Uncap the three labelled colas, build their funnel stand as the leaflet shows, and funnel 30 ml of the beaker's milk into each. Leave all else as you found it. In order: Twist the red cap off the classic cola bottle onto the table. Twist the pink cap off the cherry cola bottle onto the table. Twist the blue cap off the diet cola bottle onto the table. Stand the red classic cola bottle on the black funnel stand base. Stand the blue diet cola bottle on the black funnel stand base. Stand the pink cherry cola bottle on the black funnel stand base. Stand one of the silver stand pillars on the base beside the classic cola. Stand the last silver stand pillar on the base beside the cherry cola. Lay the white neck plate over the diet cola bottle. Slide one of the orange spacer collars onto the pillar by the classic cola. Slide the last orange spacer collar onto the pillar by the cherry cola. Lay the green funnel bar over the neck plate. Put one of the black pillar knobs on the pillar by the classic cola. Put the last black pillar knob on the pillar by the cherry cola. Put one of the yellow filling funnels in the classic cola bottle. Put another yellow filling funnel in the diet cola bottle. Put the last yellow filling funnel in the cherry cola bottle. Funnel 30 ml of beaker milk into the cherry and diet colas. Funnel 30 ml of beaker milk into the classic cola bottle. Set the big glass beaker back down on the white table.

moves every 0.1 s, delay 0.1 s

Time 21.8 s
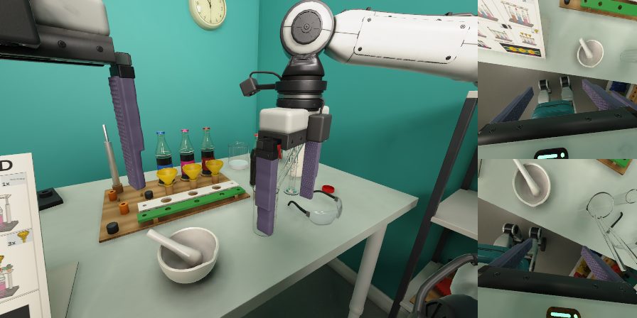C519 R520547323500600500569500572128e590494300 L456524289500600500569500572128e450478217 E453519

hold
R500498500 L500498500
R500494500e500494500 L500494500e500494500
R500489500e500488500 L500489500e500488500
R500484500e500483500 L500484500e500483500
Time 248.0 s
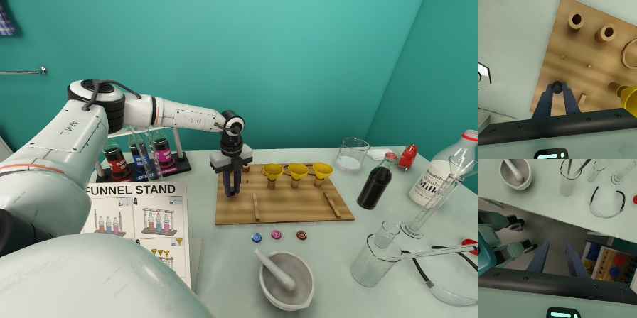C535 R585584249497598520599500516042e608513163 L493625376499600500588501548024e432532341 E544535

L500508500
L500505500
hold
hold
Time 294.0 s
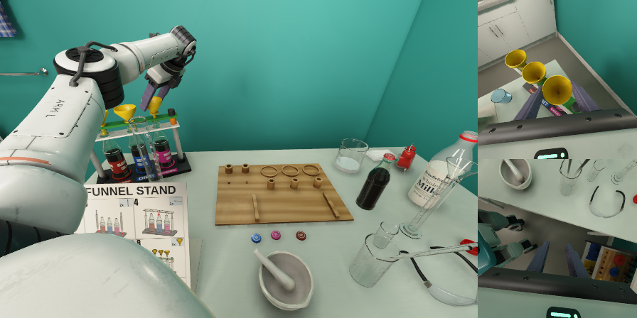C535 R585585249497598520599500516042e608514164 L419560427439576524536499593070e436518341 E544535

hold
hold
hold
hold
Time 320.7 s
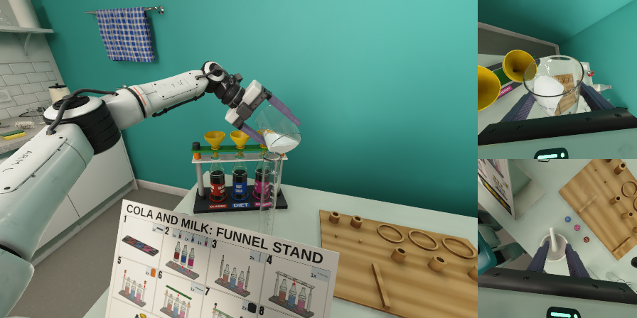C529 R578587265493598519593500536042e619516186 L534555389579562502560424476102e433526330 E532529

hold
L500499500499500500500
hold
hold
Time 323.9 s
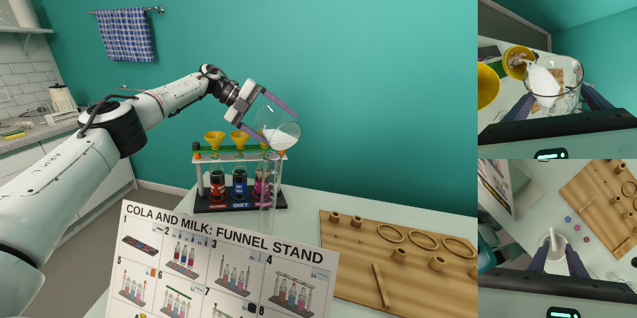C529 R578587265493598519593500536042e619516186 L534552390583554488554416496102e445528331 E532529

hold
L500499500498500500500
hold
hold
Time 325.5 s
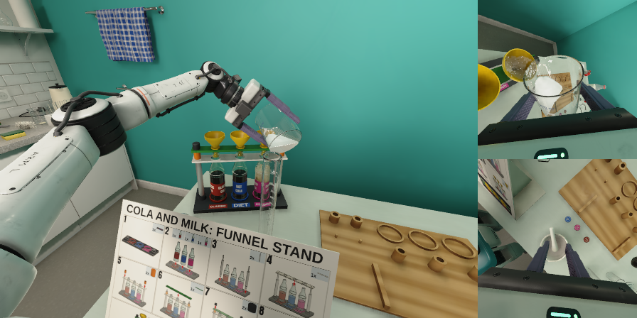C529 R578587265493598519593500536042e619516186 L534554389580560498559421481102e436527331 E532529

hold
hold
hold
hold
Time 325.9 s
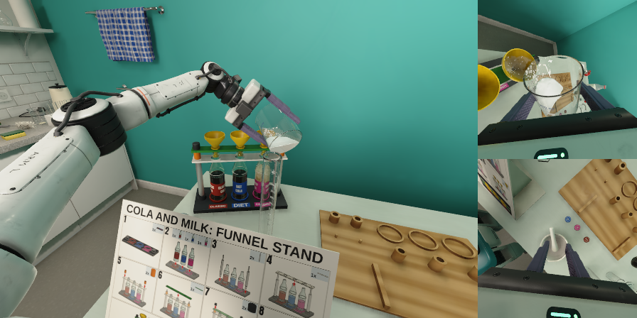C529 R578587265493598519593500536042e619516186 L534554389580560499559421481102e436527331 E532529

hold
hold
hold
hold
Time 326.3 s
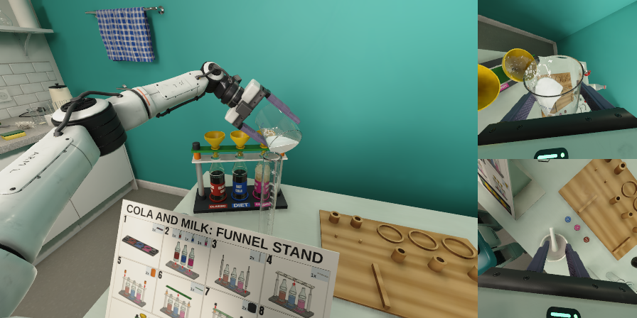C529 R578587265493598519593500536042e619516186 L534554389580560499559421481102e436527331 E532529

hold
L497496499500499500500
L492493497500497500500
L482492496500492500500e469491493
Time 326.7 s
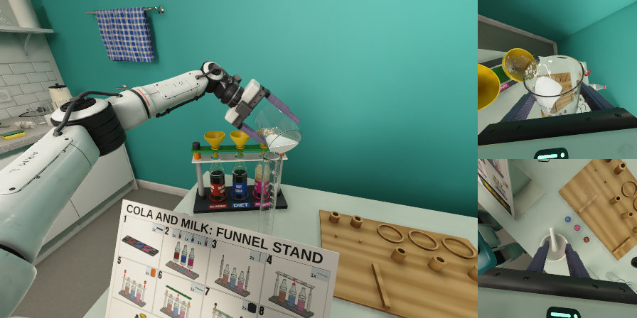C529 R578587265493598519593500536042e619516186 L534553388580560500559421482102e433526330 E532529

L473493496500489500500
L468499501500487500500
L470506507500487500500
L479506508499491500500
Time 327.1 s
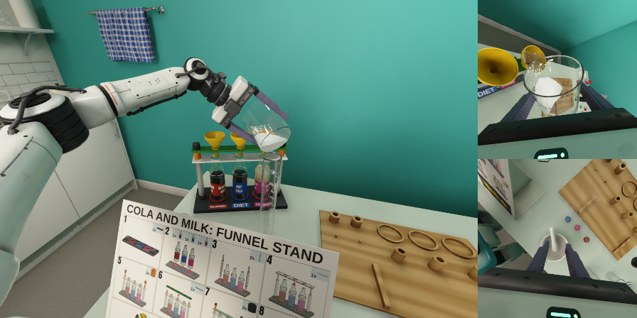C529 R578587265493598519593500536042e619516187 L522552389579560514562422492102e416525326 E532529

L488504506499496500500
L495501503500498500500
L499500502
L500497501497500498500
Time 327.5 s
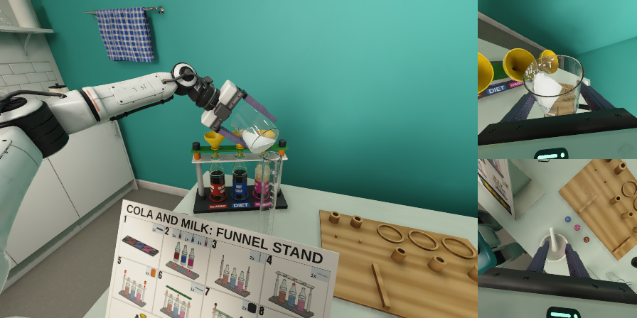C529 R578587265493598519593500536042e619516186 L517554391577560519562421497102e414525325 E532529

L500496500494500496500
L500496500493500495500
L499495501493500494500
L499494501493500494500
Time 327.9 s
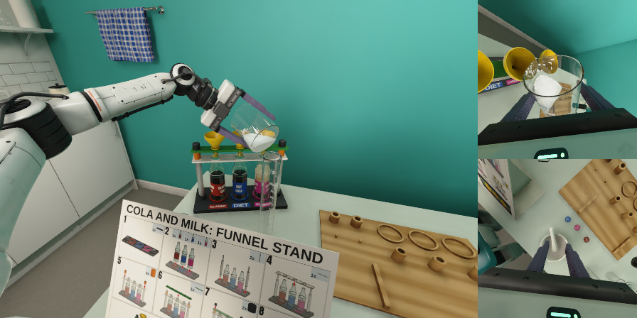C529 R578587265493598519593500536042e619516186 L517553391581557514557418504102e415527325 E532529

L499495501493500495500
L500495501494500496500
L500497500496500497500
L499498500497500498500
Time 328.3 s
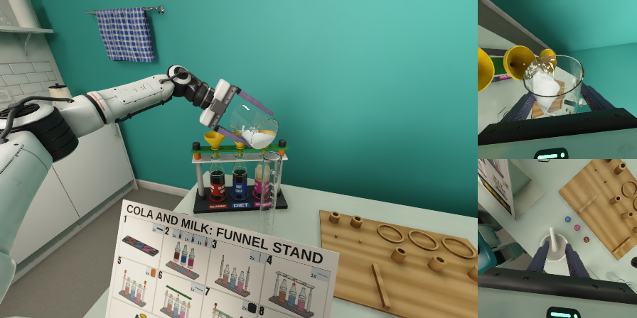C529 R578587265493598519593500536042e619516186 L517551392585552508551415512102e416528326 E532529

L499498500497500498500
L500498500498500498500
L500498501498500499500
L499498501498500499500
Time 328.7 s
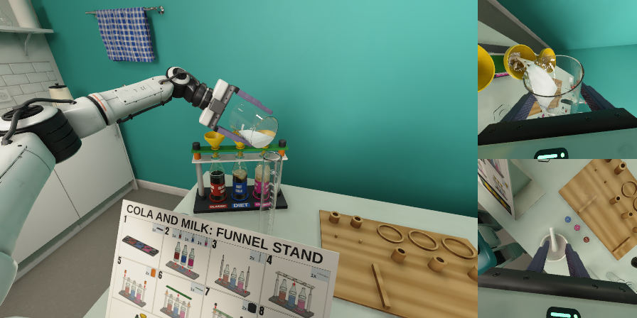C529 R578587265493598519593500536042e619516186 L517551392586550506549414516102e417529327 E532529

hold
hold
hold
hold
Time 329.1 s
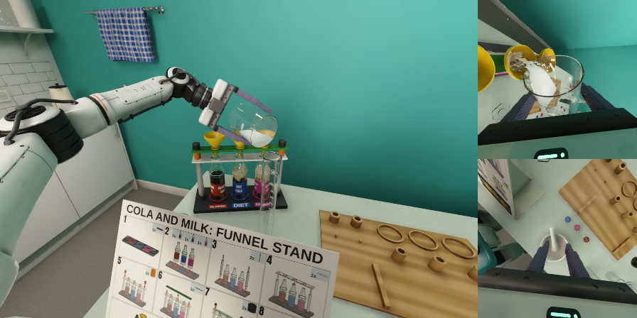C529 R578587265493598519593500536042e619516186 L517550392586550506548414517102e417529327 E532529

hold
L500501499503500502500
L501503498506500504500
L501504497509500506500
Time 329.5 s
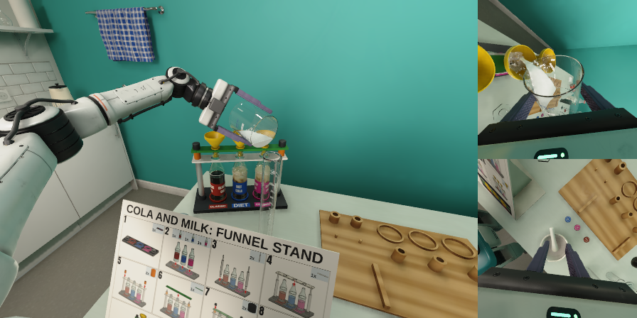C529 R578587265493598519593500536042e619516186 L517551392585552507550415514102e416528326 E532529

L501505498510500507500
L501503499509500506500
L500503499506500504500e497493497
L500501499503500502500
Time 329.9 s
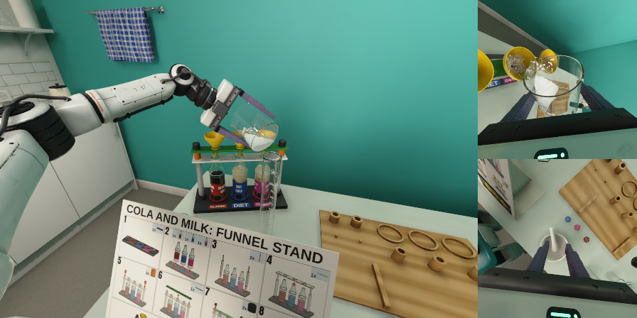C529 R578587265493598519593500536042e619516186 L517553392580558515558419503102e414526325 E532529

hold
hold
hold
hold
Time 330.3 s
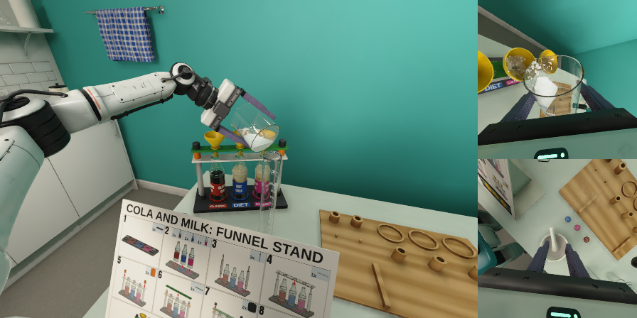C529 R578586265493598519593500536042e619516186 L517553391580558516559419501102e414525325 E532529

hold
hold
hold
hold
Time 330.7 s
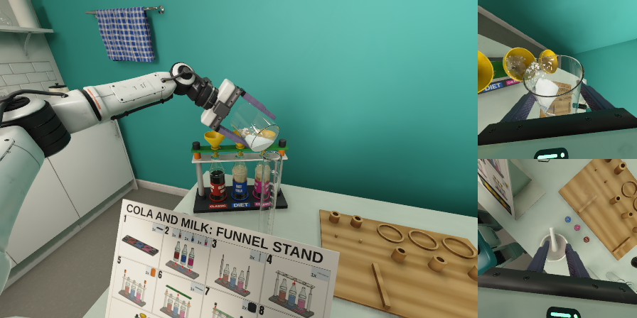C529 R578586265493598519593500536042e619516186 L517553391580558516559419501102e414525325 E532529

L498497498
L494495496
L486491492
L478490490500501500500
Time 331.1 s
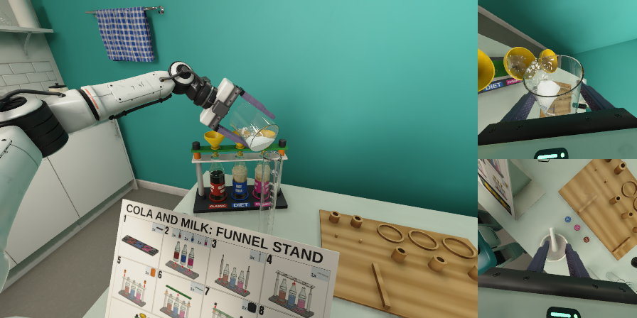C529 R578586265493598519593500536042e619516186 L515552390580559516559419501102e411525324 E532529

L471493492
L468499496500500500500
L469504501
L473508504
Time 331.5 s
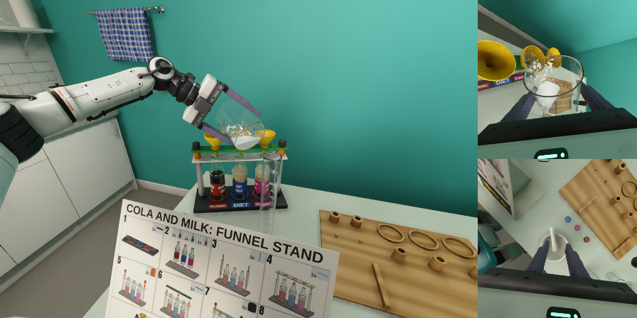C529 R578586265493598519593500536042e619516186 L503550388580558516559419501102e403528319 E532529

L481508505
L489505504
L495502502
L499500501500499499500
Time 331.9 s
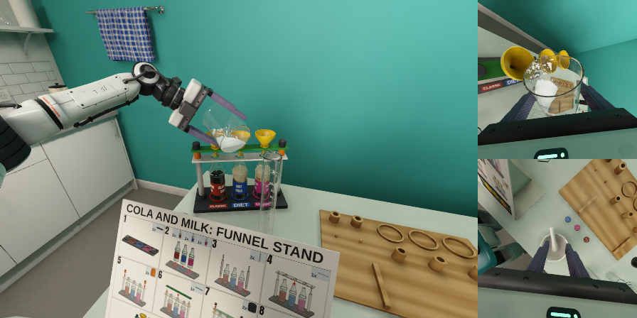C529 R578586265493598519593500536042e619516186 L495553390580558515559419501102e400529318 E532529

L500497501497499497500
L500495501494500496500
L500495501492501495500
L499496501492500495500
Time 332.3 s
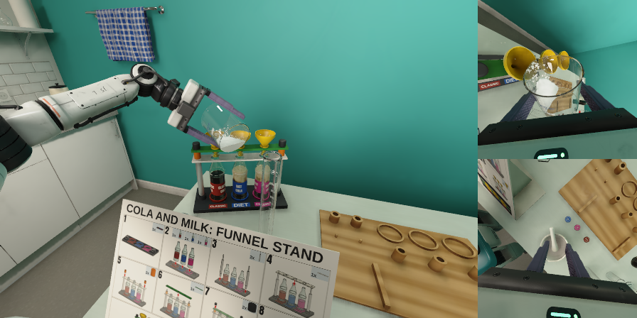C529 R578586265493598519593500536042e619516186 L495552390582556512555417506102e402530319 E532529

L499495501492500495500
L499494501493500494500
L499496501494500495500
L499498501496500497500
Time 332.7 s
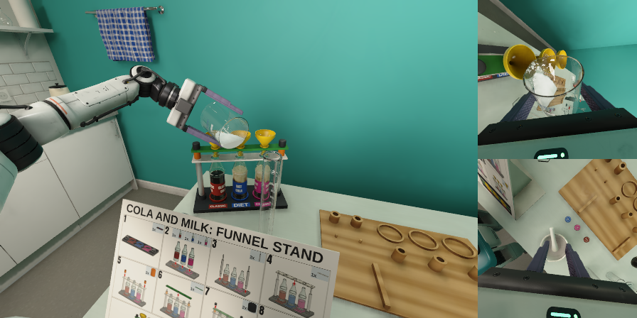C529 R578586265493598519593500536042e619516186 L495550391586550506548414516102e404531321 E532529

L500498501497500498500
L500498500497500498500
L499498500
L499498501498500499500
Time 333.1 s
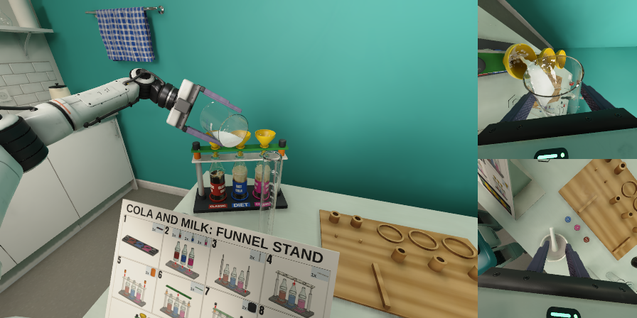C529 R578586265493598519593500536042e619516186 L494550391588547503546414521102e405531321 E532529

hold
L500499500499500499500
hold
hold
